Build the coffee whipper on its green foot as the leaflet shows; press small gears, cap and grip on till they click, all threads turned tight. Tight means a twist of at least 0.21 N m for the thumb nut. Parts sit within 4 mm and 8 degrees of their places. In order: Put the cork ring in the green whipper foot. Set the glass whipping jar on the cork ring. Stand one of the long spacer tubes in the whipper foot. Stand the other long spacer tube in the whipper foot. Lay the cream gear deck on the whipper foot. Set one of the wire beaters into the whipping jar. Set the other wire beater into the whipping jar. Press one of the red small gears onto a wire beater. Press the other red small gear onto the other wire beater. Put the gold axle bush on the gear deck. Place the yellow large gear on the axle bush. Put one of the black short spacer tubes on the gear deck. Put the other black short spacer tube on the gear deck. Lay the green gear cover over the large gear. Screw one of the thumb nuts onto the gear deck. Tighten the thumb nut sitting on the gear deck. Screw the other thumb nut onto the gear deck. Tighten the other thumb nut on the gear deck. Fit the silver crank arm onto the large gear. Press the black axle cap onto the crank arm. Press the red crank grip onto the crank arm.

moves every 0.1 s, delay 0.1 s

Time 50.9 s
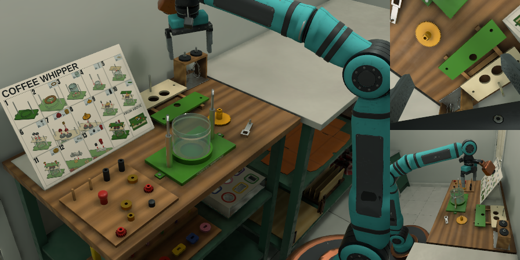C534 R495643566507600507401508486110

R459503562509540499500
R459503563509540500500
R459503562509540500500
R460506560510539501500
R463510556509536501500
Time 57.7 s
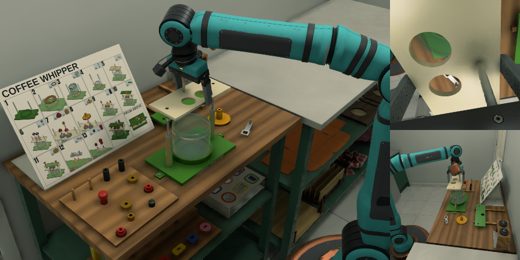C534 R501657522517597517428500569104

hold
hold
R501499500500499501500
R502502500
R502505500
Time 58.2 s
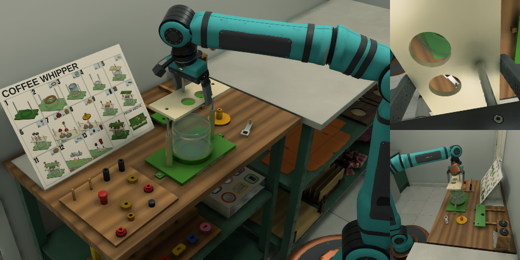C534 R501658522516597517427500569104

R502509499
R501515499
R501520499
R501525500
R501528500
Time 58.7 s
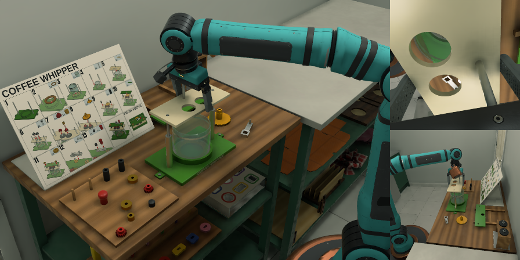C534 R501664522516597517427500568104

R502530500
R501529500
R502525499
R501518499
R502511499
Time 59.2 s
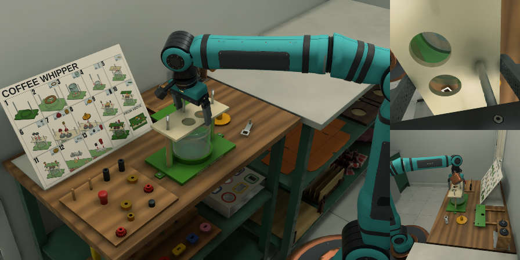C534 R501676522516597517427500568104

hold
hold
R501498500
hold
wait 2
R502499500500500500510
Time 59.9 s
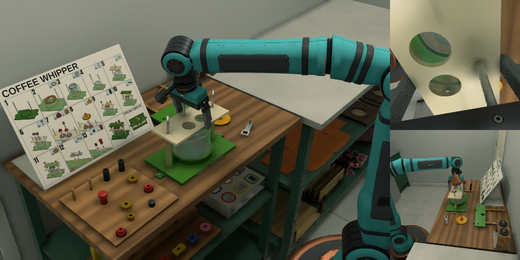C534 R501677522516597517427500568104

hold
hold
hold
R501498500
R501493500
R501485500
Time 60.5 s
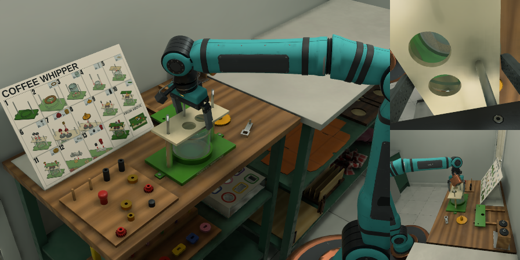C534 R501677522516597517427500568110

R501470499
R501456499
R501441499
R501432501
R501431505
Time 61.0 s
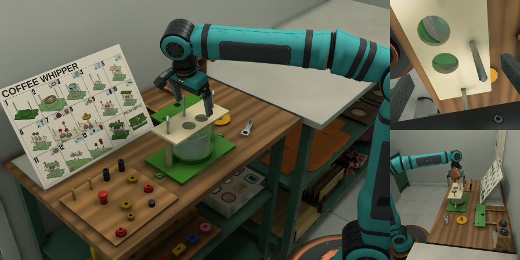C534 R501661522516597517427500568110

R501437512500500501460
R500454525499500501460
R499471539498500502460
R497491554497500502477
R496505565497500503500
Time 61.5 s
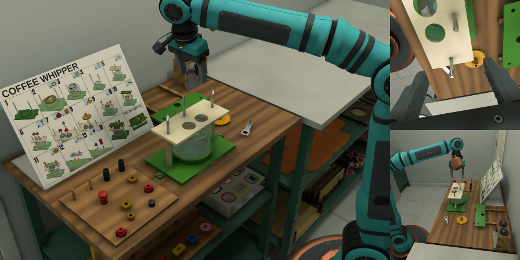C534 R500644532515598515427500568064

R496514571497500503500
R496517574497500503500
R496518575497500503500
R495519575498500503500
R495519575498500504500
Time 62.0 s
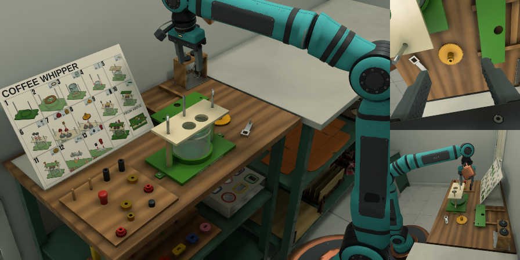C534 R498651560511599510427501568064

R495519575498500504500
R496519576497500504500
R496519575497500503500
R496519575497501503500
R495519575498501503500
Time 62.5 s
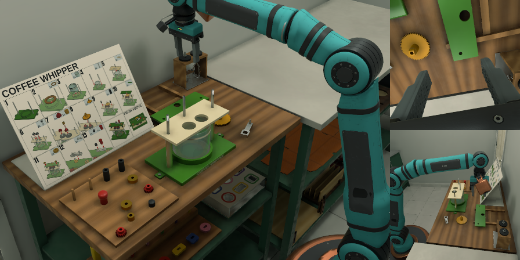C534 R496658589507600506427501568064

R495519575498500504500
R495519575498500504500
R495519574497500503500
R496519572497500503500
R496518564498500503500
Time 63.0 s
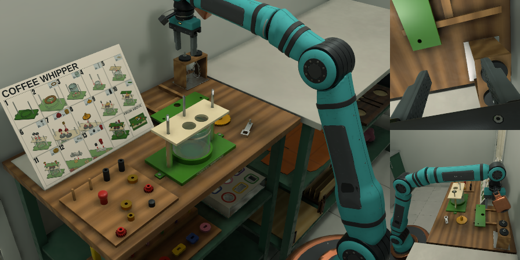C534 R494666618502600502427500568064

R497517553498500503500
R498515537
R500512523
R500508511
hold
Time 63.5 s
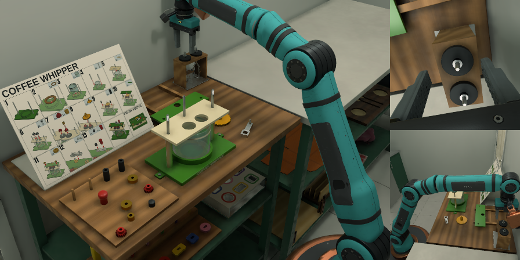C534 R493672633500600500427500568064

hold
hold
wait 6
R500504499
R500511499500501500500
R501518498
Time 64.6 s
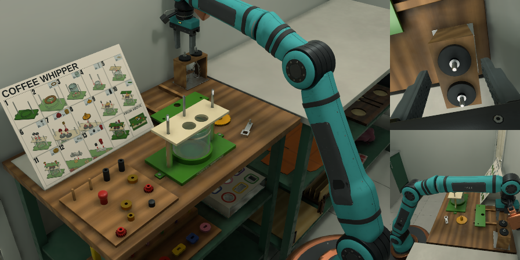C534 R493673633500600500427500568064

R501521499
R501517499
R501511499
R501506499
hold
